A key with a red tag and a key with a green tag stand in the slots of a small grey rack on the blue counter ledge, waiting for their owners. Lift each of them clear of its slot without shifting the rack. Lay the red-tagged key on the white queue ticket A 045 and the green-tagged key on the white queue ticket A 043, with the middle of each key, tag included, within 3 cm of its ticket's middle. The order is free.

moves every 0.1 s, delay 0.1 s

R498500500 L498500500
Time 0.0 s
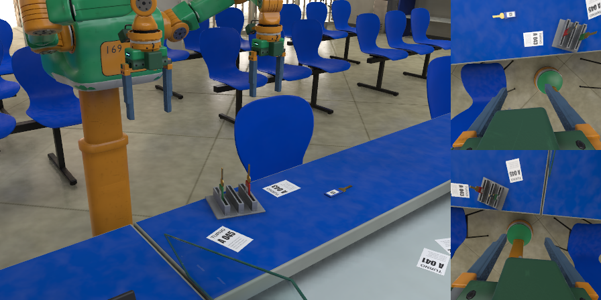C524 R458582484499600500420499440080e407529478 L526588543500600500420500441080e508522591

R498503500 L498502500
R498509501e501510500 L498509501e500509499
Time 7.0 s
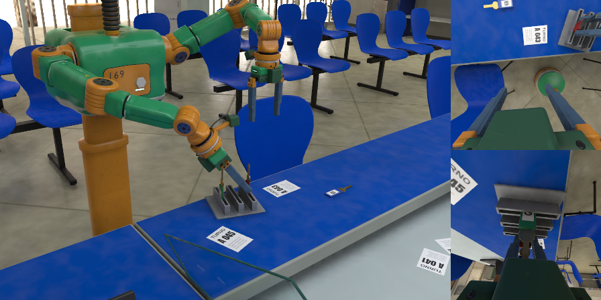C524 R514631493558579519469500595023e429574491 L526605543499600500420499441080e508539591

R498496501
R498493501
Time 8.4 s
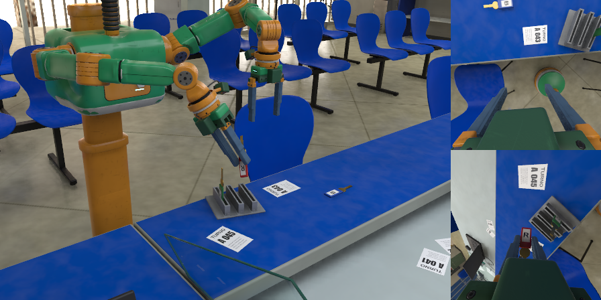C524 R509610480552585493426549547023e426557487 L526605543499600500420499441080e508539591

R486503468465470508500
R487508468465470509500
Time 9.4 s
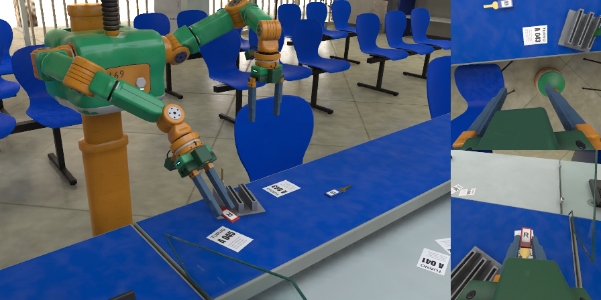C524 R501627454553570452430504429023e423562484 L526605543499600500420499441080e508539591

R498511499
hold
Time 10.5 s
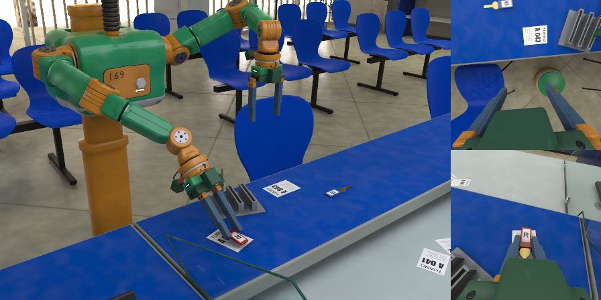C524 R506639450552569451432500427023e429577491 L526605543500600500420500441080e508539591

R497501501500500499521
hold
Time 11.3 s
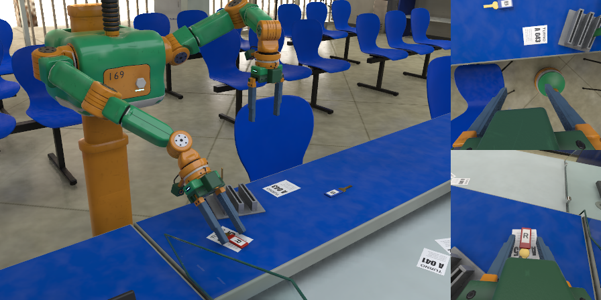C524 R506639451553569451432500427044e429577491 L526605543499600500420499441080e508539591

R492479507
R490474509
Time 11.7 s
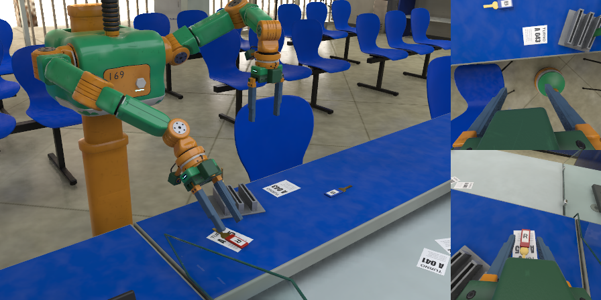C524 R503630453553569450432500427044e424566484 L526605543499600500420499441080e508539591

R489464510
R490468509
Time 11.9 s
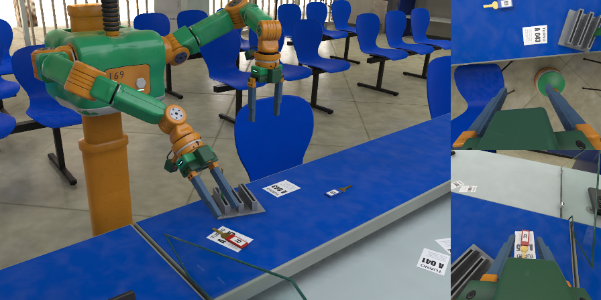C524 R501622455553569450432500427044e421559482 L526605543499600500420499441080e508539591

R491474508
R493481506
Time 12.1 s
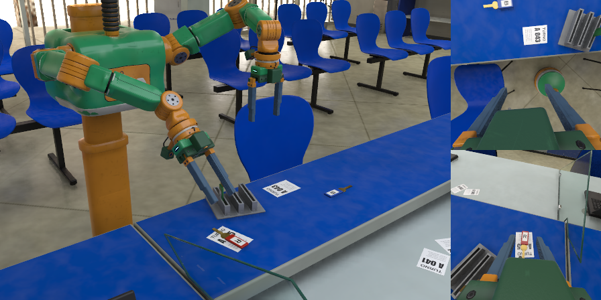C524 R499616457553569450432500427044e419555482 L526605543499600500420499441080e508539591

R496489503
hold
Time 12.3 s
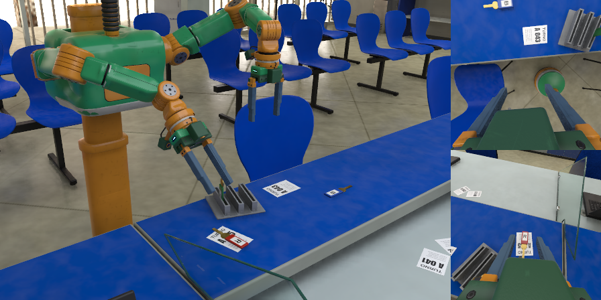C524 R498612458553569450432500427044e418553482 L526605543499600500420499441080e508539591

hold
hold
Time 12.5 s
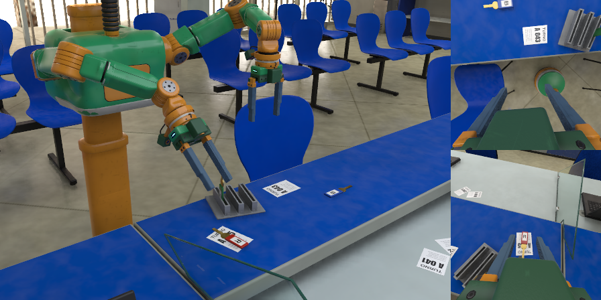C524 R498612458553569450432500427044e418553482 L526605543499600500420499441080e508539591

R498500501
hold
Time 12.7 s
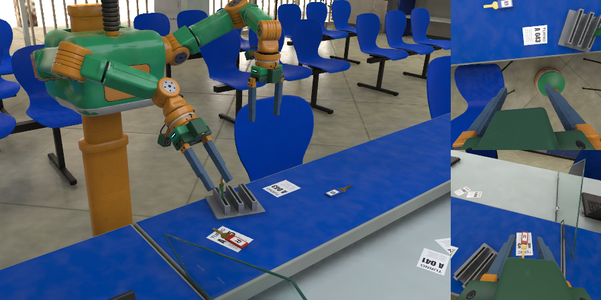C524 R498612458553569450432500427044e418553482 L526605543499600500420499441080e508539591

L499499501
L502498502499497500500
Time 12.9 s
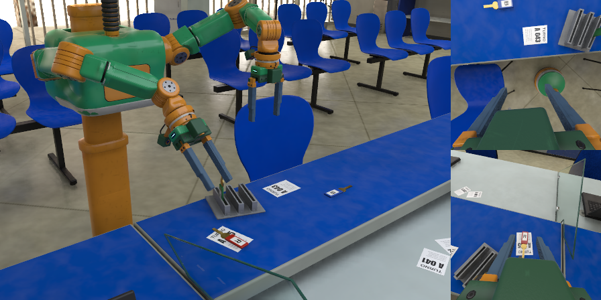C524 R498612458553569450432500427044e418553482 L526605543500600500420499441080e508539591

L506496505497493499500
L512494509495489499500
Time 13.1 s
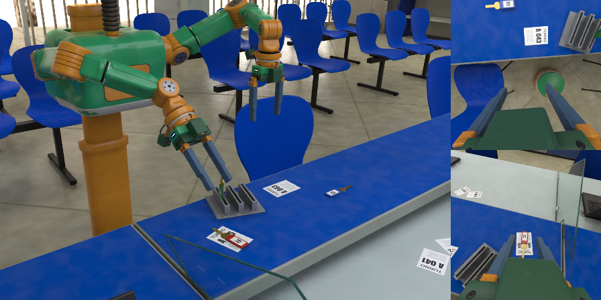C524 R498612458553569450432500427044e418553482 L527605543500600499421499438080e508540591

L516493512493485500500
L520493515491481501500
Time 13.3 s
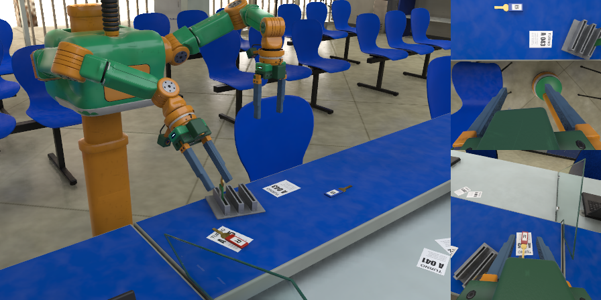C524 R498612458553569451432500427044e418553482 L531603546500600492429495429080e508542597

L520496518489478502500
L519500519488475504500
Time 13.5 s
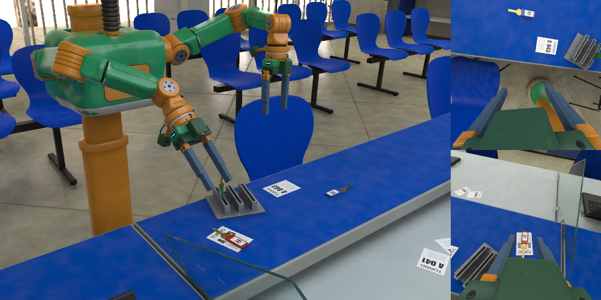C524 R498612458553569451432500427044e418553482 L536602549500599484441487420080e508546602

L517505517487474507500e498527520
L513511512486474511500e499531515
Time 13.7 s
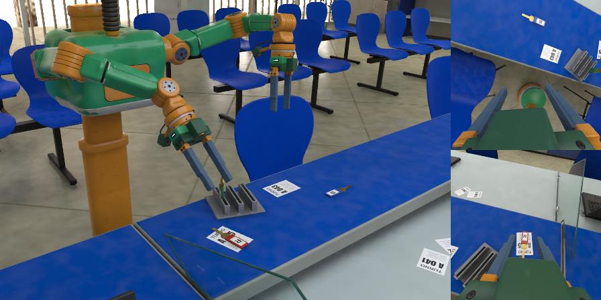C524 R498612458553569451432500427044e418553482 L539602552500597477454479414080e507550605

L507517504486475514500e501537509
L501522493486478517500e504541500
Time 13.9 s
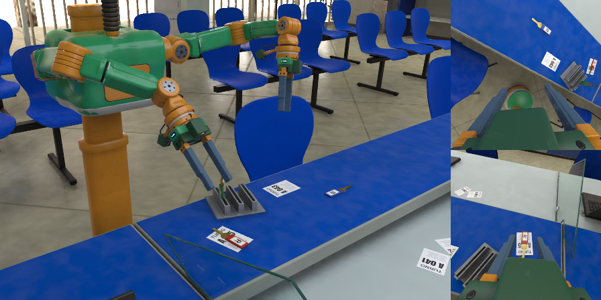C524 R498612458553569451432500427044e418553481 L543605554495593463478463410080e507561609

L494524479487483519500e505543489
L486524465488487521500e506543479
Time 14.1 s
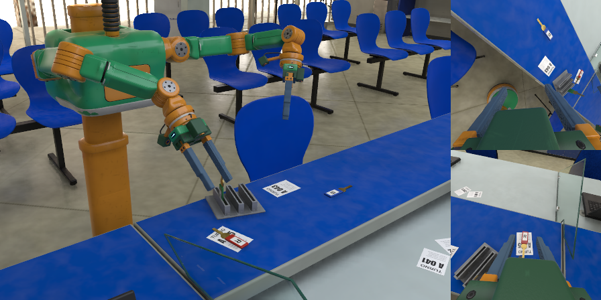C524 R498612458553569451432500427044e418553481 L543609552490589455491454412080e508565608

L479519451489492521500e507540468
L473511441491498520500
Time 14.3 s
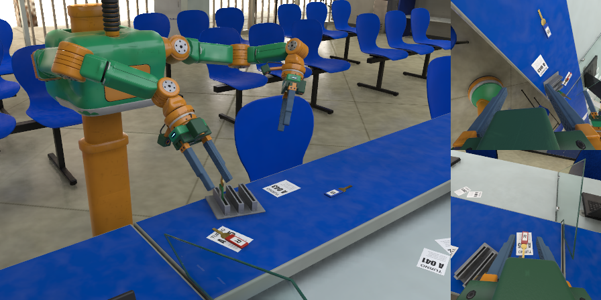C524 R498612458553569450432500427044e418553481 L539615541478580444510445417080e510578601

L467501434494503518500
L463492433497506515500
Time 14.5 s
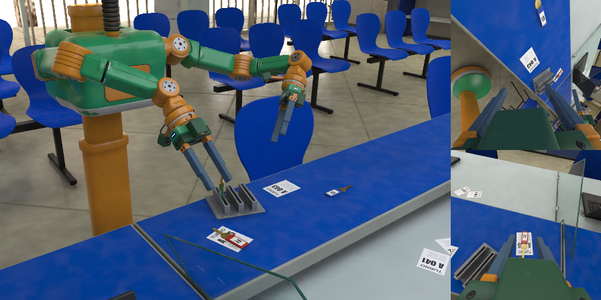C524 R498612458553569450432500427044e418553482 L533616527466573441516443419080e511583590

L459486435500507513500
L457483441505506511500
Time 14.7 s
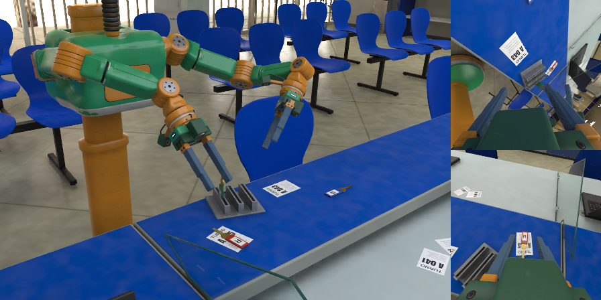C524 R498612458552569450432500427044e418553482 L525614513456570443518445418080e512584578

L456483448510504509500
L458484457515501508500
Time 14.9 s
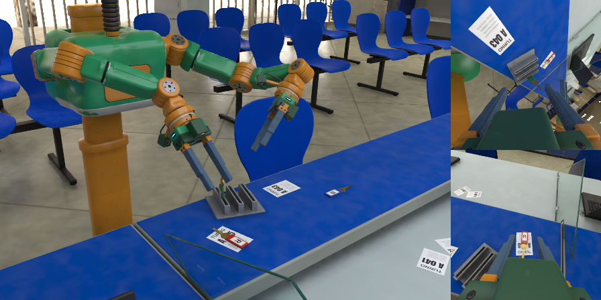C524 R498612458552569450432500427044e418553482 L516610502449570450518453414080e511581566

L462487467517497506500e490477458
L468489476518495503500
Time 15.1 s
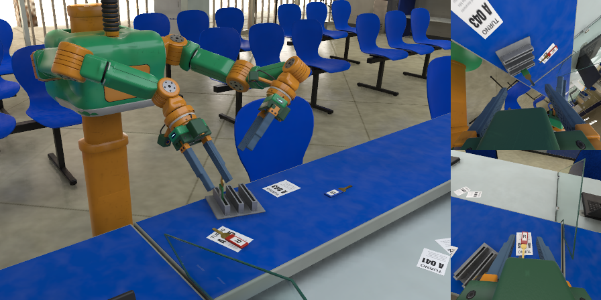C524 R498612458553569450432500427044e418553482 L508608494446573459521465409080e509576557

L475491484517493500500
L481493490514493499500
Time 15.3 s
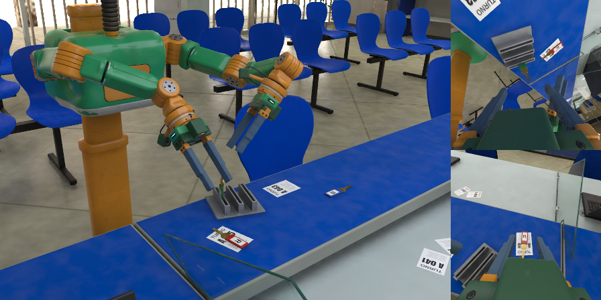C524 R498612458553569450432500427044e418553482 L503606490447578467526478406080e506572551

L487495494511494498500
L492497497507496499500
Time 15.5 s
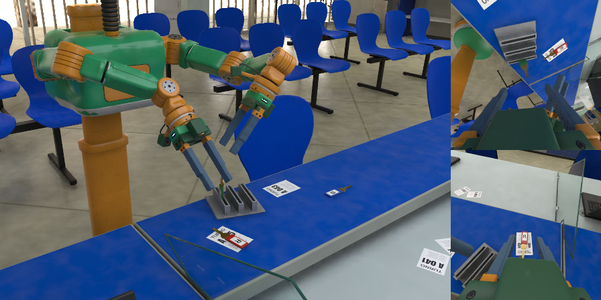C524 R498612458553569450432500427044e418553482 L500605488449581472530486406080e504569547

L495498499
hold
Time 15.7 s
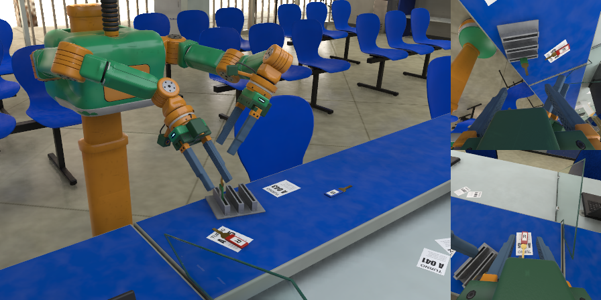C524 R498612458553569450432500427044e418553482 L499605488450582473531488406080e503568546

hold
hold
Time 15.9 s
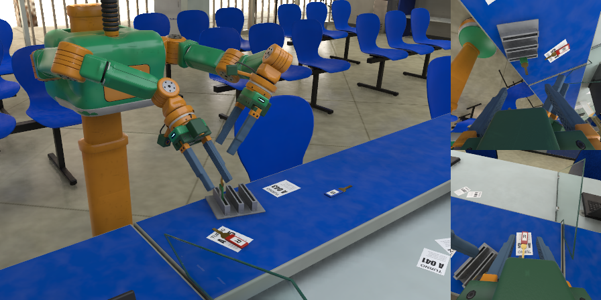C524 R498612458553569450432500427044e418553482 L499605488450582473531488406080e503568546

hold
L498508502500500499464
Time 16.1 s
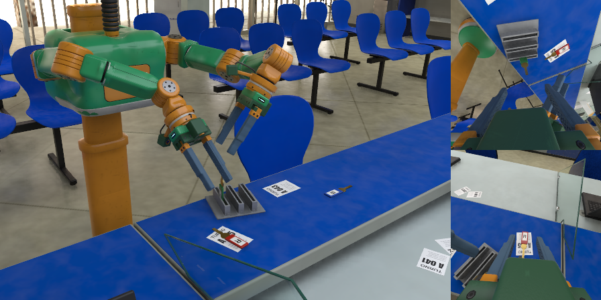C524 R498612458553569450432500427044e418553482 L499604488450582473531488406080e503569546

L498516502
L498518501
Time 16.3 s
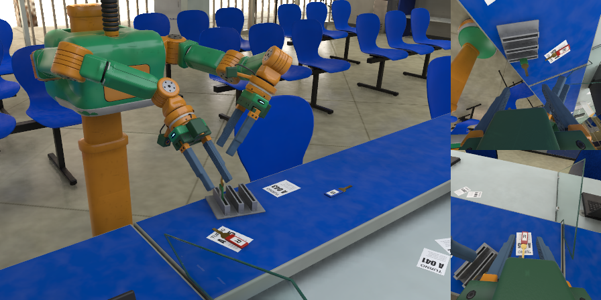C524 R498612458553569450432500427044e418553482 L499608488450582473531488406046e504571547

L498515501
L498509502
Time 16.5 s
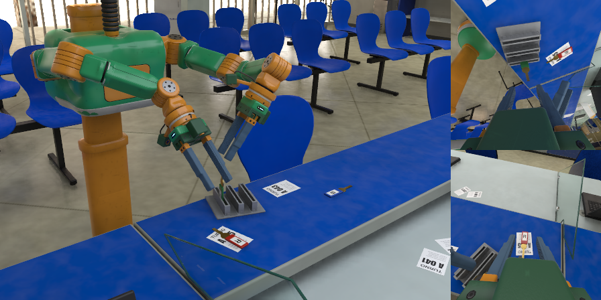C524 R498612458553569450432500427044e418553482 L499611488450582473531488406044e503573547

L498503502
hold
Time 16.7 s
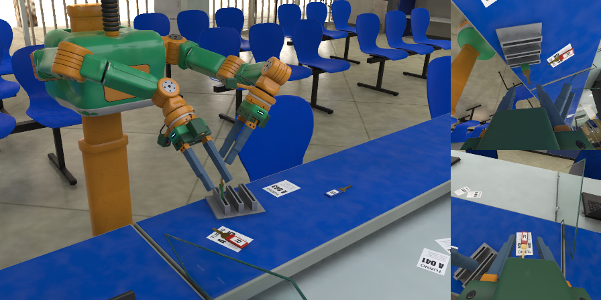C524 R498612458553569450432500427044e418553482 L499612488450582473531488406044e504573547

hold
L498500501
L498501501
L497508499
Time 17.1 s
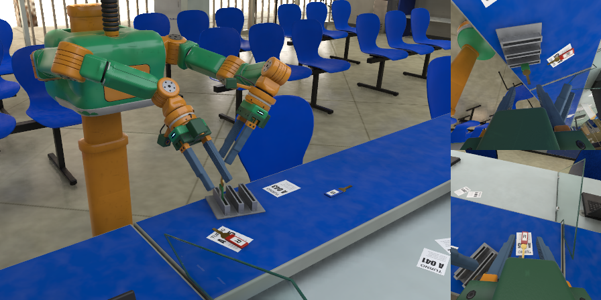C524 R498612458553569450432500427044e418553482 L499612488450582473531488406044e503573547

L497516497
L497525496
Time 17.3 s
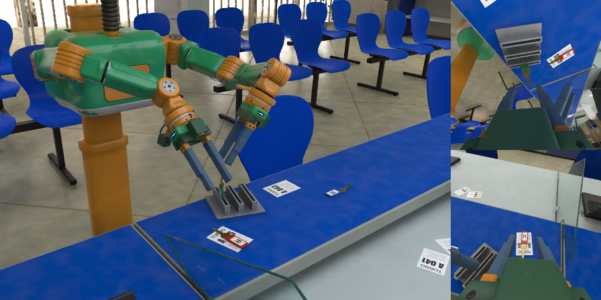C524 R498612458553569450432500427044e418553482 L499614487450582473531488406044e503574546

L497530497
L497530499500499500500
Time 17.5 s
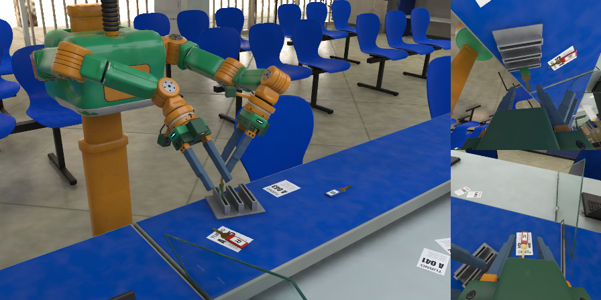C524 R498612458553569450432500427044e418553482 L499619486450582473531488406044e502575546

L497527500
L498520501
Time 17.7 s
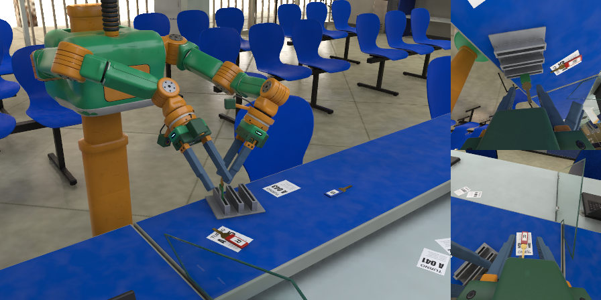C524 R498612458553569450432500427044e418553482 L499627486450582473532488406044e500578545

L499512502
L498507502
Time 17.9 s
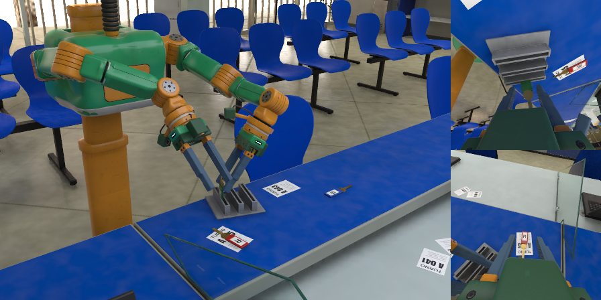C524 R498612458553569450432500427044e418553482 L499631485450582473532488406044e499579544

L498503502
hold
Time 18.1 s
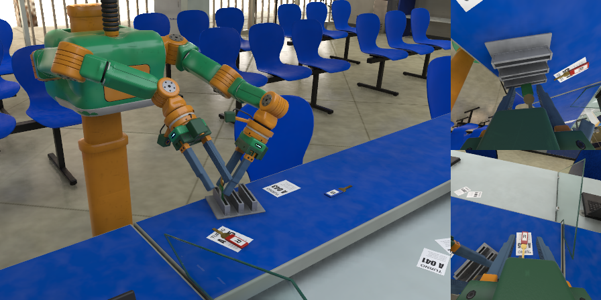C524 R498612458553569450432500427044e418553482 L499632486450582473532488406044e499579544

hold
hold
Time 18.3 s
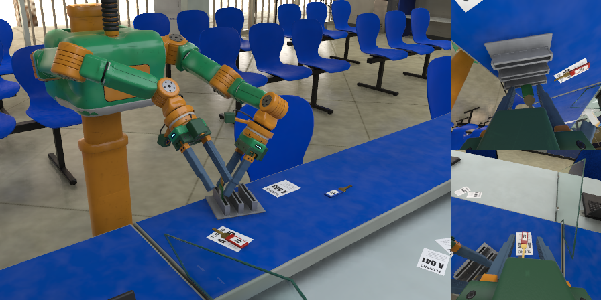C524 R498612458553569450432500427044e418553482 L499632486450582473532488406044e499579544

L498500502500500500473
hold
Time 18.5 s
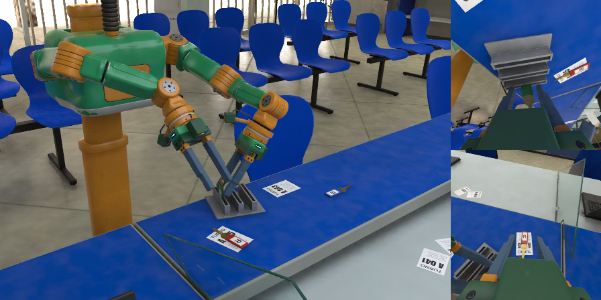C524 R498612458553569450432500427044e418553482 L499632486450582473532488406032e499579544

hold
L497500501
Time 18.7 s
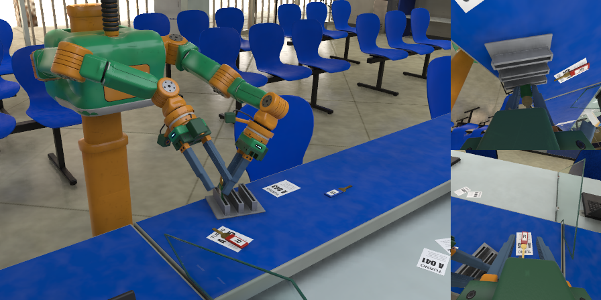C524 R498612458553569450432500427044e418553482 L499632486450582473532488406024e499579543

hold
L497500501499500500492
hold
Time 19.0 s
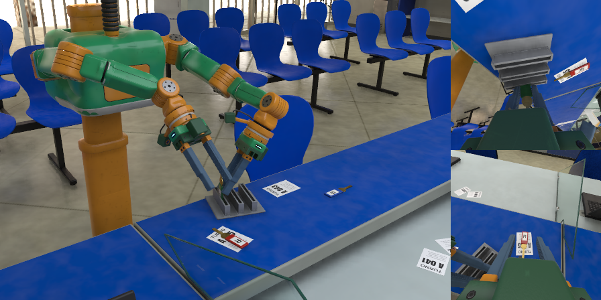C524 R498612458553569450432500427044e418553482 L499632486450582473532488406023e499579544

hold
hold
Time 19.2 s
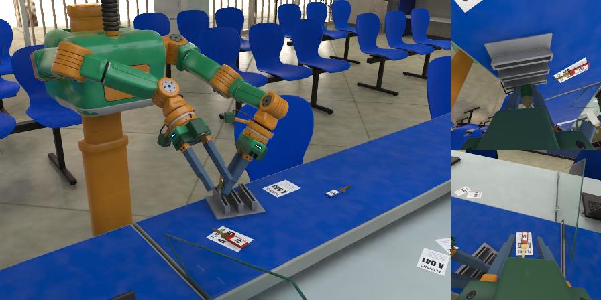C524 R498612458553569450432500427044e418553482 L499632486450582472532488406023e499579544

L498497501
L498494501
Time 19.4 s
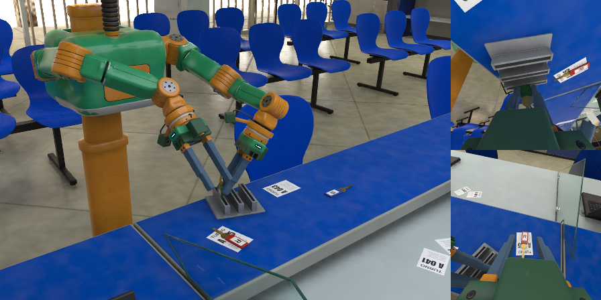C524 R498612458553569450432500427044e418553482 L499632485450582472532488406023e499579544

L498490502
L498487503
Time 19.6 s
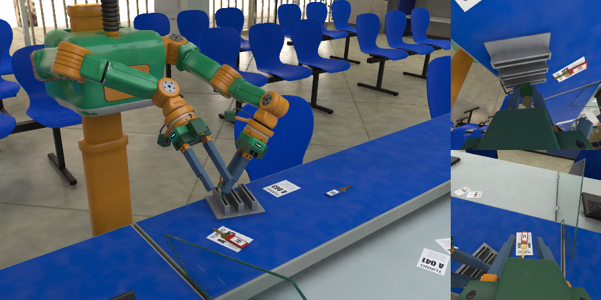C524 R498612458553569451432500427044e418553482 L499630485450582472532488406023e500579544

L497483503
L498481503499501500500
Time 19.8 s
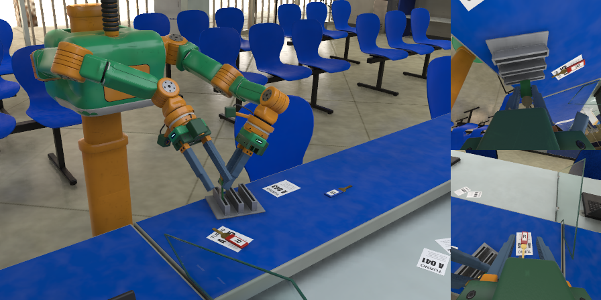C524 R498612458553569450432500427044e418553482 L499628485450582472532488406023e500578545

L501483504493506499500
L506485507485511497500e514503518
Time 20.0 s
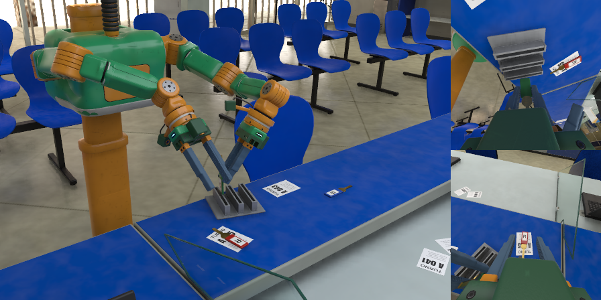C524 R498612458553569450432500427044e418553482 L500623486450581471529484406023e502578546

L511490511477516493500
L515494515472520490500
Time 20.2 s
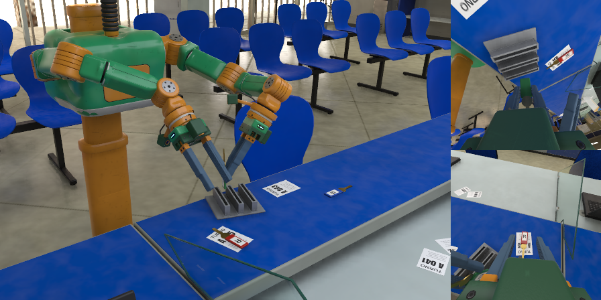C524 R498612458553569451432500427044e418553482 L502621488450579463517468407023e506580553

L521497518469522485500
L525499520469521481500
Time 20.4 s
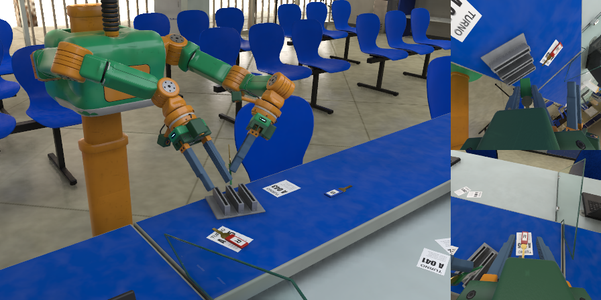C524 R498612458553569451432500427044e418553482 L505620490451575456504451413023e507582558

L528502521471521476500
L530504522473520472500
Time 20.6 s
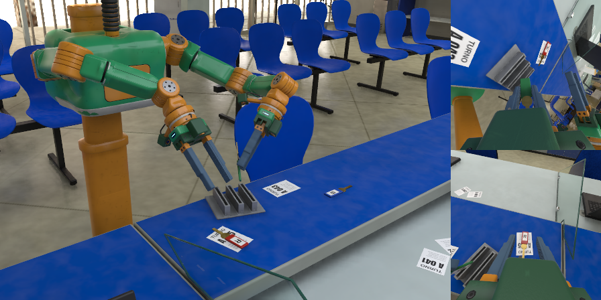C524 R498612458553569451432500427044e418553482 L513620496457571444476431431023e510587571

L529506521476518470500
L529508521479518468500
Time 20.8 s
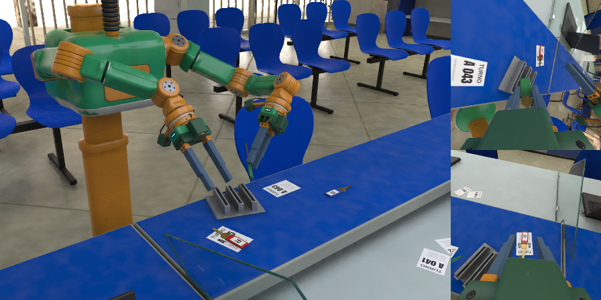C524 R498612458553569451432500427044e418553482 L519621500465569436453428449023e510588579

L527510520482518465500
L525511518484518463500
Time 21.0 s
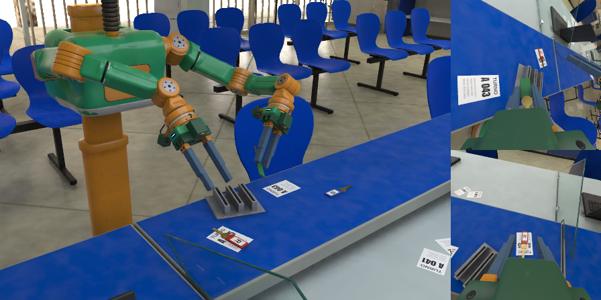C524 R498612458553569451432500427044e418553482 L526623505473567431430437466023e509589585

L522512515487518462500
L519512513490518462500
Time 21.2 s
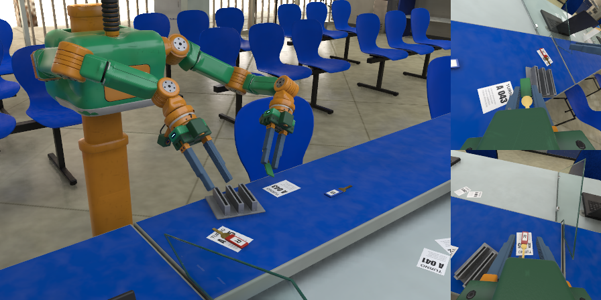C524 R498612458553569451432500427044e418553482 L531625508482566427412456482023e508590590

L514512510493516467500
L510512507495514472500
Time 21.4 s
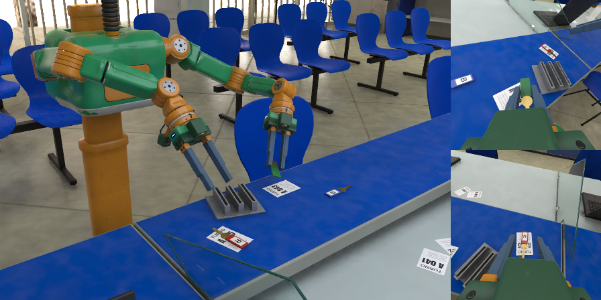C524 R498612458553569451432500427044e418553482 L534628510490566425402479495023e507591594

L506512503497510480500
L502511501498506488500
